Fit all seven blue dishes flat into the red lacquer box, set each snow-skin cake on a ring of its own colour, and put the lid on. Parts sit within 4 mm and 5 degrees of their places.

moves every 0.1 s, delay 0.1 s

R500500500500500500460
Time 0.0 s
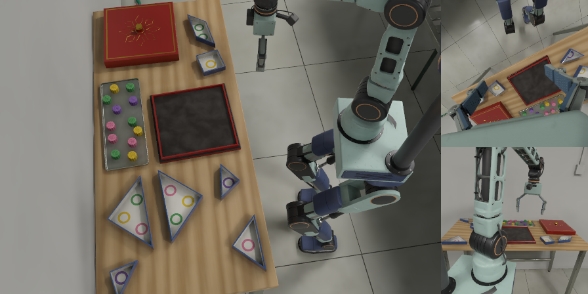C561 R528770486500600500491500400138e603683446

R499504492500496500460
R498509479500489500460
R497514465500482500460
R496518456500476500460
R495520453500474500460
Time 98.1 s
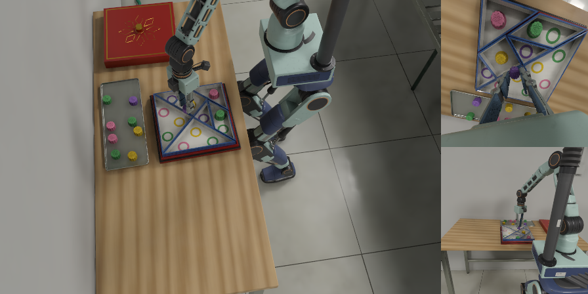C561 R468821473499600500565501424028e515693520

R526506497
R513504499
hold
R500500500
hold
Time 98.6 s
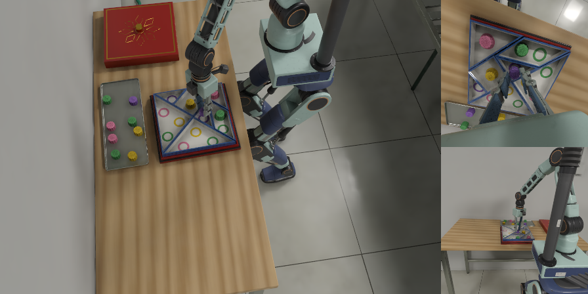C561 R480823471499600500565501424028e520691519

R500501500
R500505499
R499510499
R499513499
R500513500
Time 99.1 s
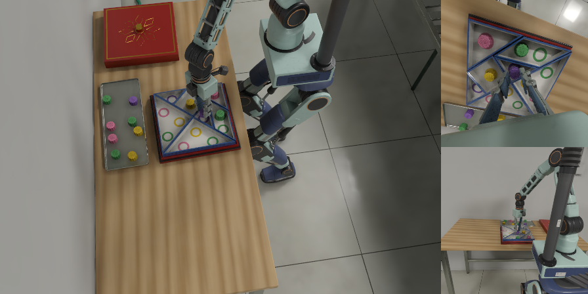C561 R480825471500600500565500424028e519692518

R500509500
R500504500500500500511
hold
hold
hold
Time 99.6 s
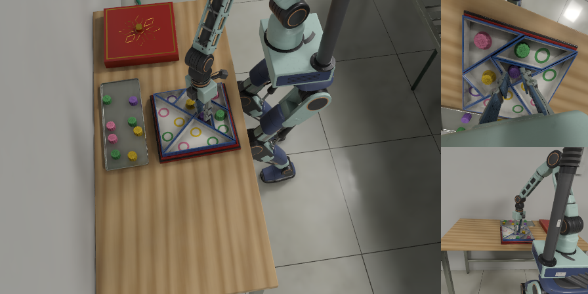C561 R480829471500600500565500424035e516694517

R500499500
R499494500
R496489501
R481488506e496500510
R464490511500500500503
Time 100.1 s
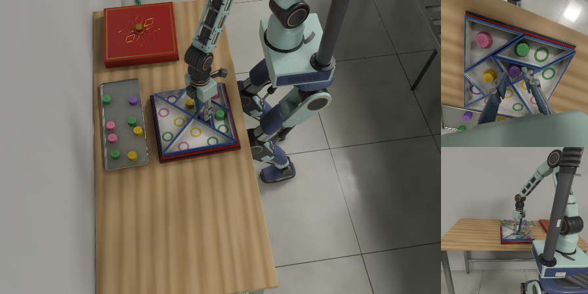C561 R479826471500600500565500424039e518693518

R454494514
R452497515
R451500516
R450501515
R451501515
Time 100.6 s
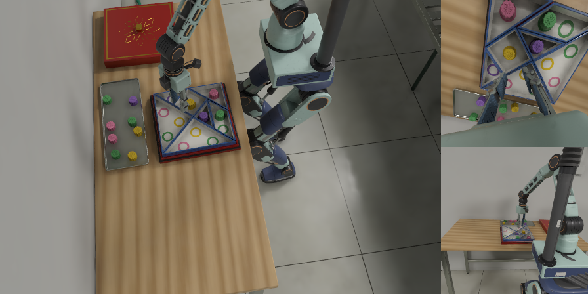C561 R456823478500600500565500424042e507697522

R451500515
R452500515
R452500515
R453502514
R456503514
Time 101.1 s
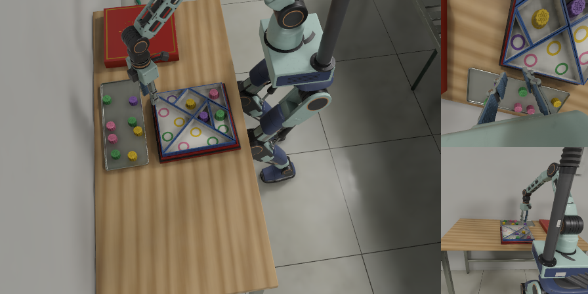C561 R429823487501600500565500424042e493708525

R466505510
R478506507
R489504503
R497501501
hold
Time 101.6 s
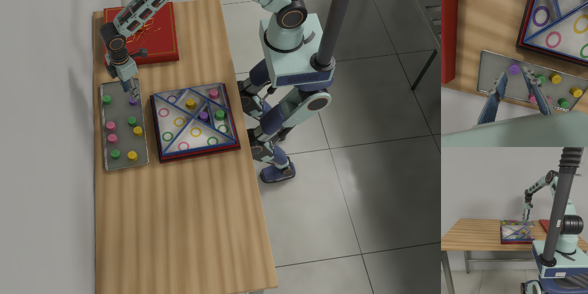C561 R414826492501600500565500424042e484717526

hold
R500508500
R500515500
R501518500
R501516500
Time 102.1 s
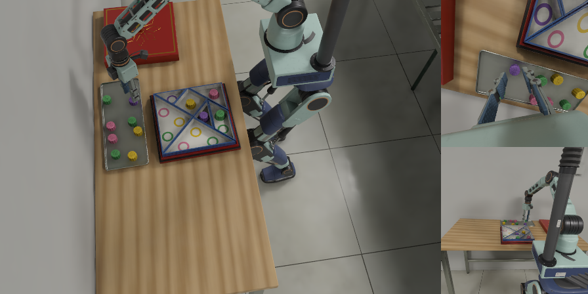C561 R414828492500600500565500424042e484718525

R500512500
R500506500
hold
hold
R499500500500500500485
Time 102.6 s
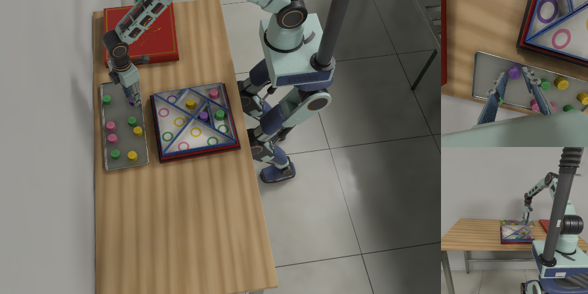C561 R414834492500600500565500424042e482720525

hold
R500500500
hold
R500498500
R500492500
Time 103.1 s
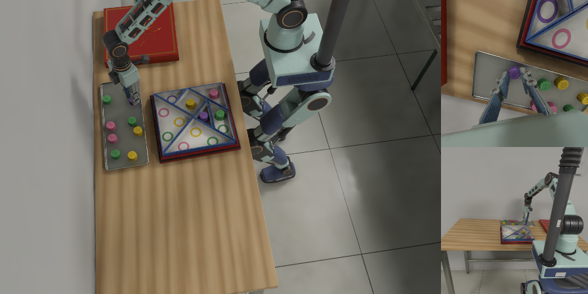C561 R414834492500600500565500424029e482720525

R500484500
R501475500
R504471500
R522477500
R540487500
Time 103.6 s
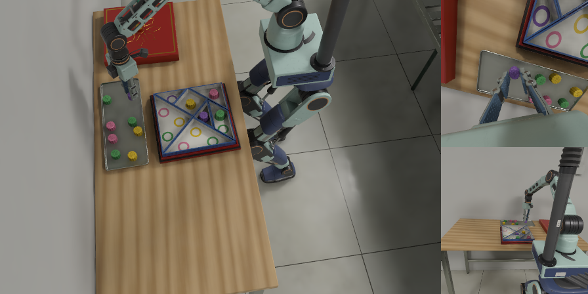C561 R414824492500600500565500424028e486716526

R549494500
R551498500
R550501500
R545502501
R533505501
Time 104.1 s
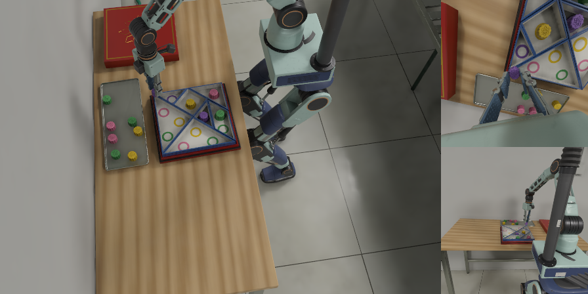C561 R437821492499600500565500424028e502700527

R522506500
R512504500
R504501500
hold
hold
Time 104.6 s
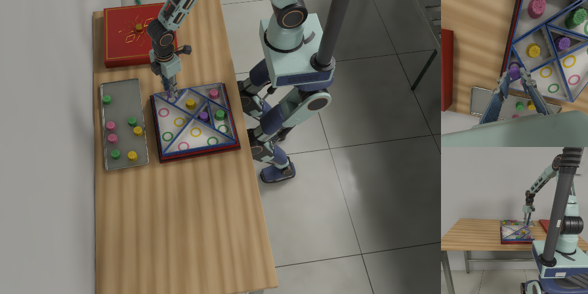C561 R450823492500600500565500424028e508696528

R500506500
R500511499
R500514499
R500513500
R500508500
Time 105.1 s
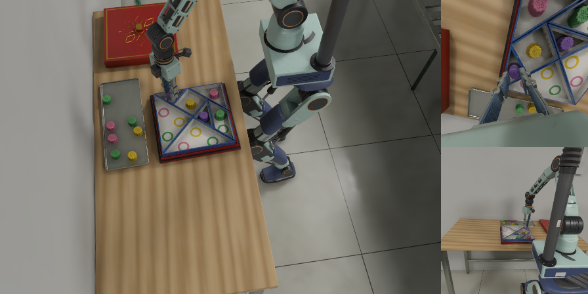C561 R450827491500600500565500424028e505698527

R499504500500500500511
hold
hold
hold
R500500500
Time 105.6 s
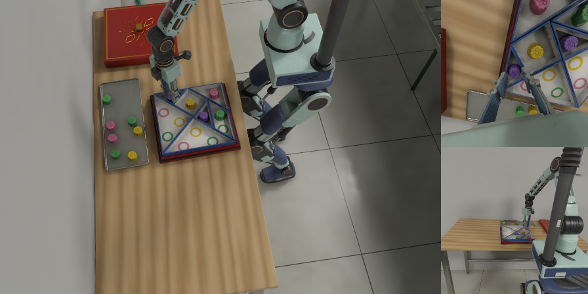C561 R450829492500600500565500424039e504699526

R500495500
R497490498499499500500
R483489491499498501500
R467492483499496502503
R456495477498495502500
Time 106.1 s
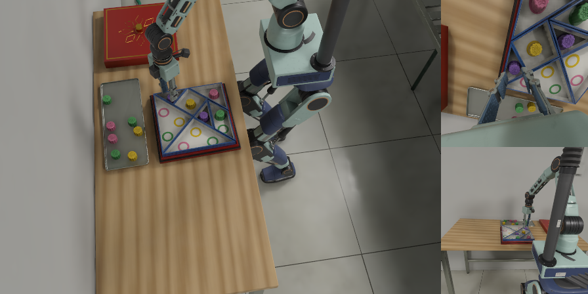C561 R449826491500600499566500425039e504699527

R454498476497495503500e473522496
R453499476497495503500
R453500477497495503500
R454501476497495503500
R453501475497495504500
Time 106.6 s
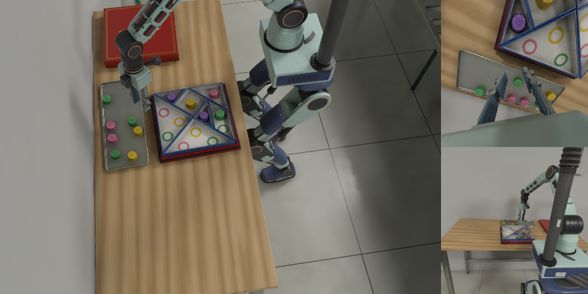C561 R422824478496600495573499432042e489712523

R456502476497495503500
R458502478497495503500
R467505484497496503500
R478506488498497503500
R489504494
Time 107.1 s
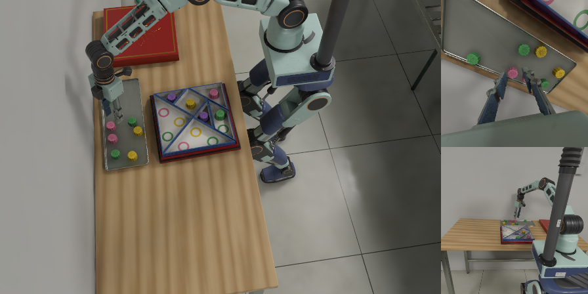C561 R401825467493599490579499438042e477731516

hold
hold
hold
R499508500
R498516500
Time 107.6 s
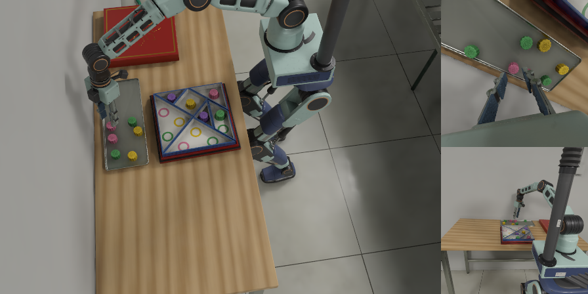C561 R397827465492599489580500440042e476734515

R498520500
R500517500
R500510500
R500505500
R500502500
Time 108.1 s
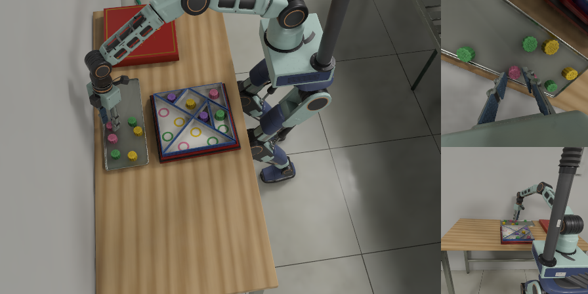C561 R396835465491599489580500440042e474738514

hold
R500500500500500500485
hold
hold
hold
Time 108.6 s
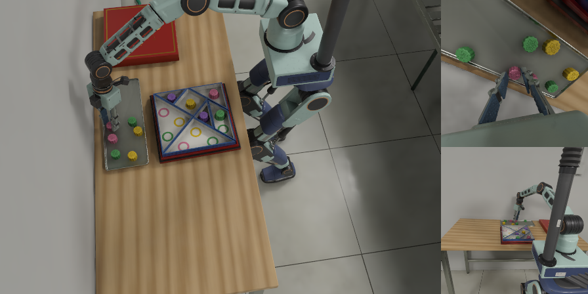C561 R396835465491599489580500440031e474738514

R500498500
R500489500
R502478500500501500500
R510473503500505500500
R519475505500509500500
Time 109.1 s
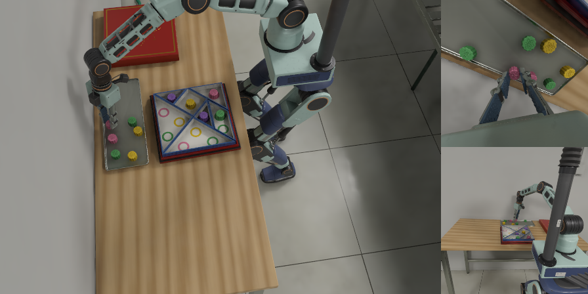C561 R396830465491599489579500439028e475736515

R531481509500511500500
R541487512500512499500
R546493514500513499500
R546498513500512499500
R546501512500512499500
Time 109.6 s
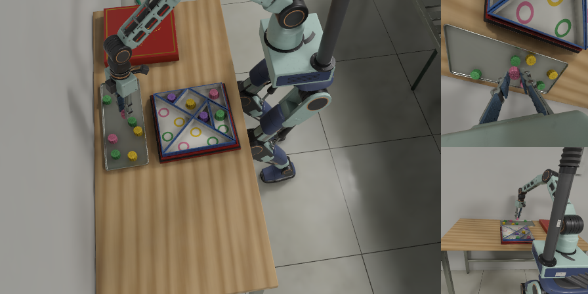C561 R414821470489599491565500424028e489714519

R546501513501512499500
R544501512501511499500
R541503511500511499500
R531505509500509499500
R521506506501506499500
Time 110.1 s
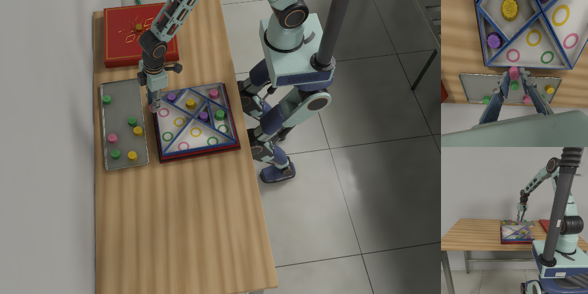C561 R438822476487599493547500412028e505699521

R509504503
R503502500500500499500
hold
R500500500
R500501500
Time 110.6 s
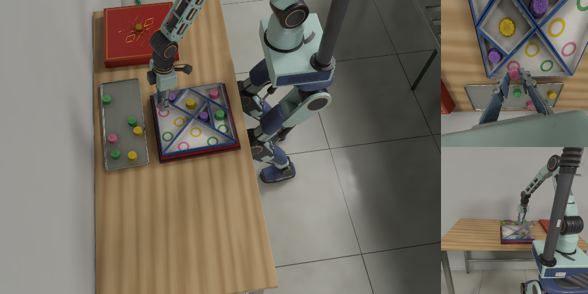C561 R444824478487599494542500409028e508698520

R499506500
R499513500
R499516500
R500515500
R500510500
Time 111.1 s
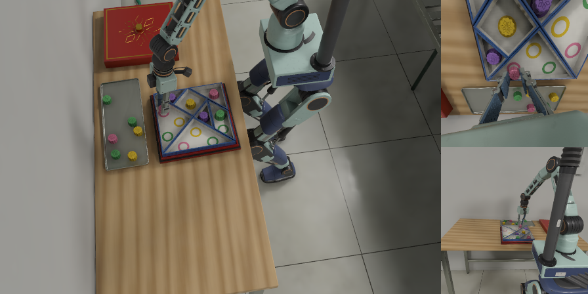C561 R443829478487599494542500409028e505700519

R500505500500500500509
hold
hold
hold
R500498500
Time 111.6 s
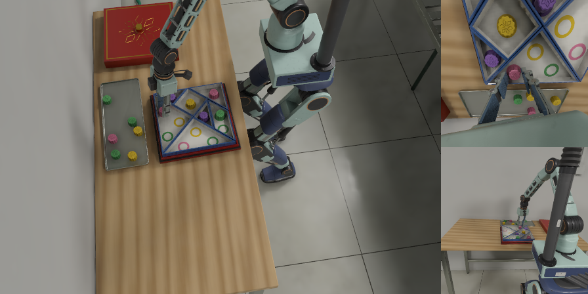C561 R444831478488599494542500409037e504701518

R500490500500501500500
R497482498500503500500
R487484489501512498500
R475491479502521495504
R469497473502526494500
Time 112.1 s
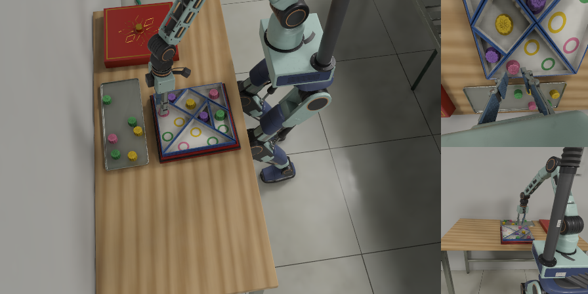C561 R442826477487599494538500408037e505700518

R469499474501527495500e476529478
R471501474500526495500
R472504476499524496500
R477506480499520497500
R484505488499514498500
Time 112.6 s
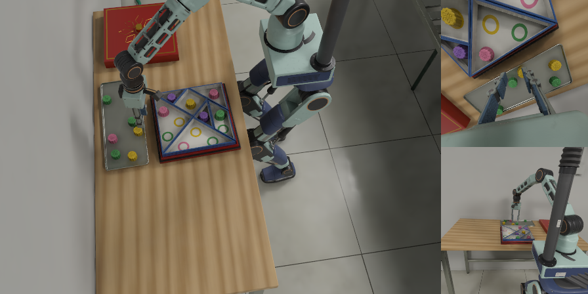C561 R425825462498600501487500401041e492716505

R492503494
R498501498
R500500499500500501500
hold
hold
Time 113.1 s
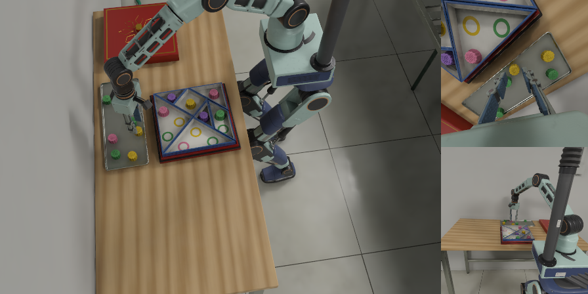C561 R421827459500600500474500403041e489722502

R499507501
R499514501
R500519501
R500518500
R500511500
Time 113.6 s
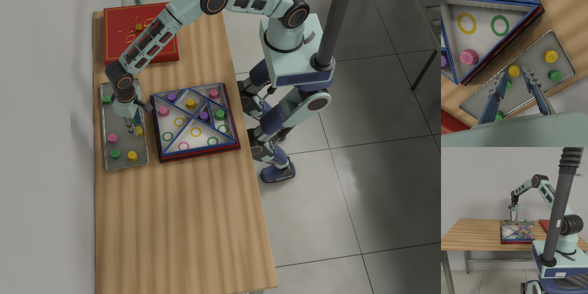C561 R420832459500600500474500403041e487725502

R500505500
hold
hold
R500500500500500500486
hold
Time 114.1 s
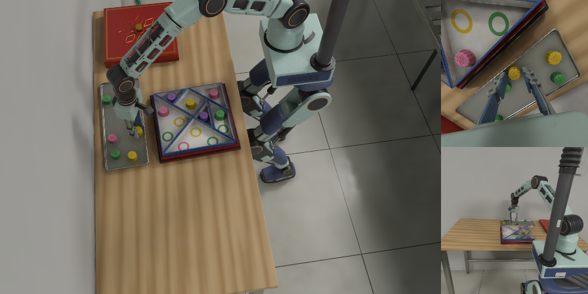C561 R420835459500600500474500403040e487726501

hold
hold
R500499500
R500492500
R500484500
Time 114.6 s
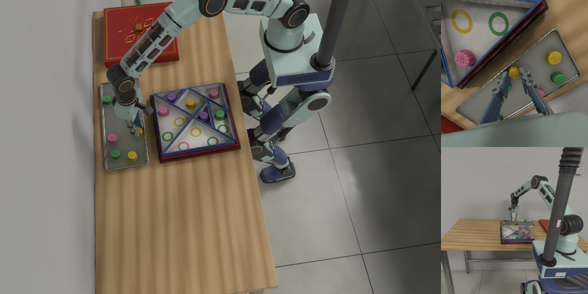C561 R420835459500600500474500403028e487726501

R500475500
R504471501500498500500
R522477505500492500500
R541486510500487500500
R551493512500484500500
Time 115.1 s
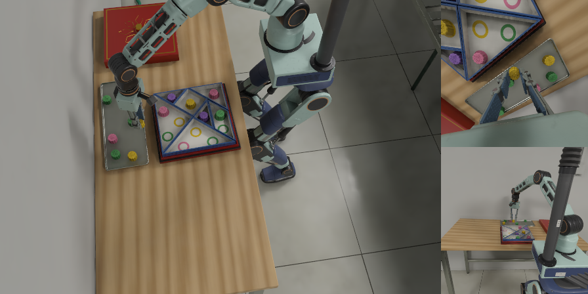C561 R427823460500600500482500402028e492718504

R552497512500484499500
R549501512500485499500
R546503511500485499500
R536505509501488499500
R524506505501492499500
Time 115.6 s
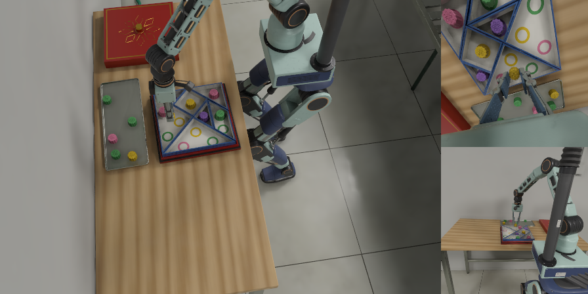C561 R453822466499600499511499401028e507701512

R511504502
hold
hold
hold
R500507500
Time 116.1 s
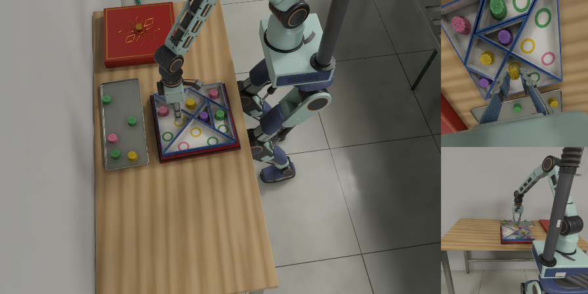C561 R457824467500600500515500401028e509699512

R500514499
R500517499
R500514500
R500510501
R500505500500500500506
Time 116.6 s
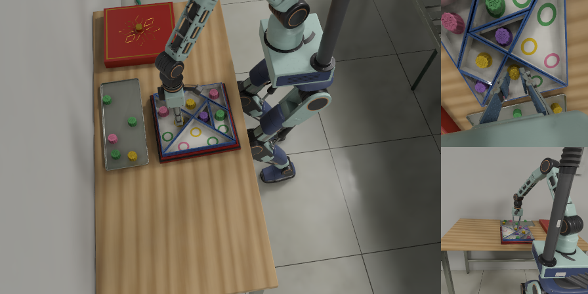C561 R458831467500600500515500401028e506702510

R500501500
hold
hold
R500498500
R500490500
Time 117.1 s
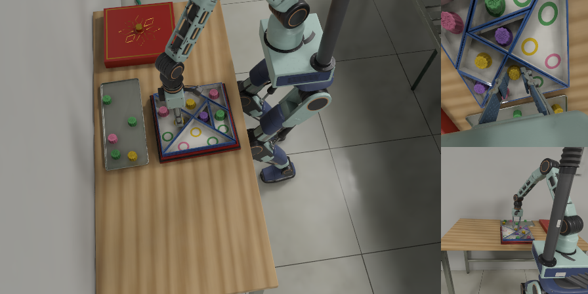C561 R458831467500600500515500401034e506702510

R496482502500500501500
R479483508500499502500
R461490514500499502507
R452496518499499502500
R450498519499499503500
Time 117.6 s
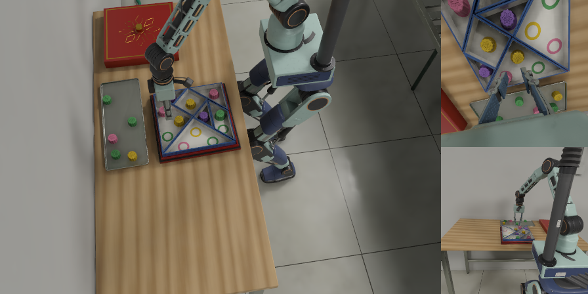C561 R449825470498600500516500401036e505701513

R451499519500500503500
R449500519500500503500
R450501519499499503500
R450500519499499504500
R451500518499499504500
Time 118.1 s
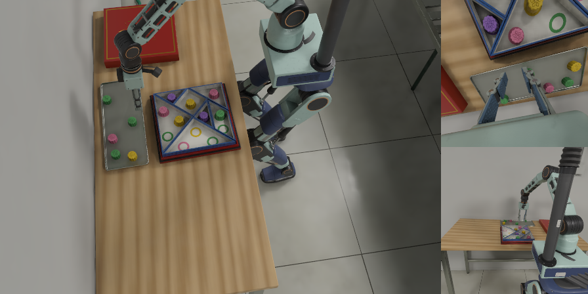C561 R422824481494600499517500401041e493710517

R450500518499499504500
R451502519500500504500
R454503517500500504500
R465505513
R476506509499499502500
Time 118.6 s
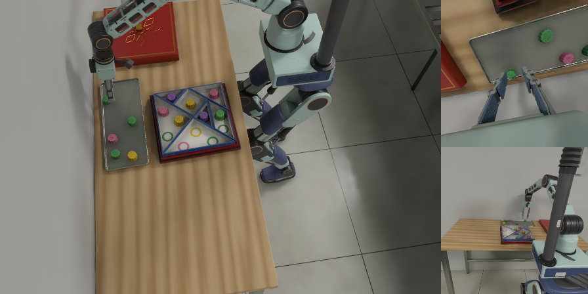C561 R394825492488599498519500402041e481723521

R489504504
R497501500500500502500
R500500499
hold
R500502500
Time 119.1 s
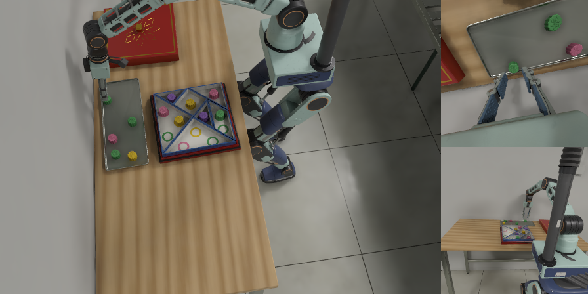C561 R389827493486599497519500402041e478728521

R501508500
R502516500
R501519500
R500517500
R500510500
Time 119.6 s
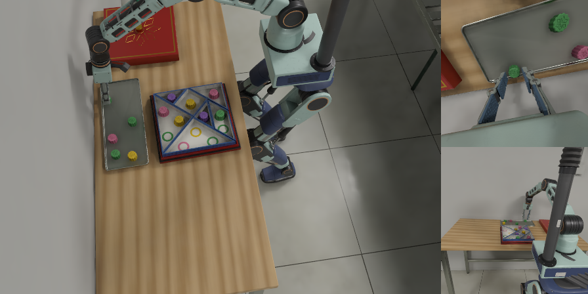C561 R390833493486599497519500402041e477730521

R500505500
R500502500
hold
R500500500500500500486
hold
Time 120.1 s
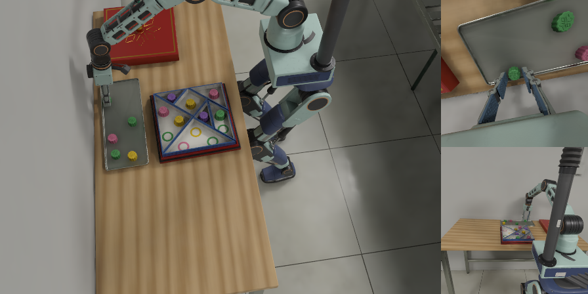C561 R390835494486599497519500402041e476731521

hold
hold
hold
hold
R500498500
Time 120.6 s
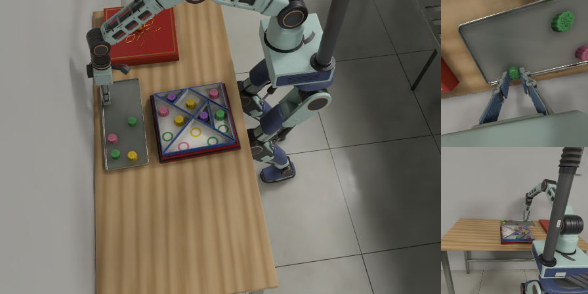C561 R390835494486599497519500402028e476731521

R500486500
R502473499500501500500
R513470492500503500500
R525475482500505500500
R536484474500506499500
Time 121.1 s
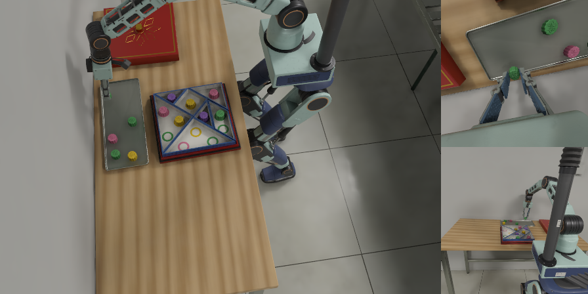C561 R393825491486599497516500401028e479726521

R542491471500506499500
R545497469501506499500e525476487
R545499469501505500500
R545500469500505499500
R546500469500506499500
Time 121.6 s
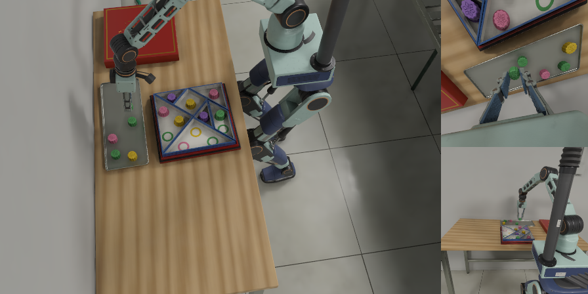C561 R416822475486599499505500400028e493712513

R545500469500506499500
R545500468500505500500
R545501469500505499500
R542503471500505499500
R532505477500504499500
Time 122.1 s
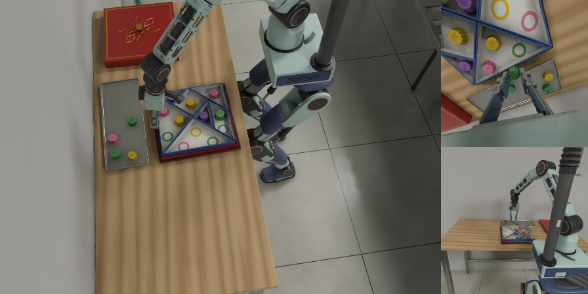C561 R441822458486599501495500400028e506704505

R521506485500503499500
R511504493
hold
R500500500
hold
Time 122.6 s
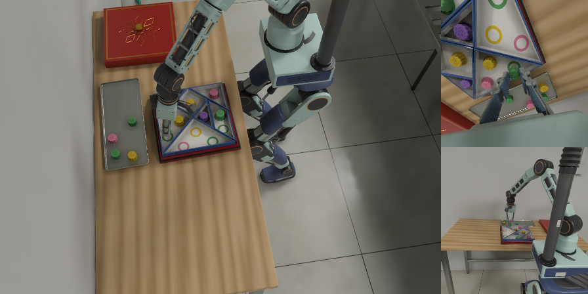C561 R449824452486599501491500400028e510704500

R500501500
R499507500
R499513500
R499516500
R500515500500500501500
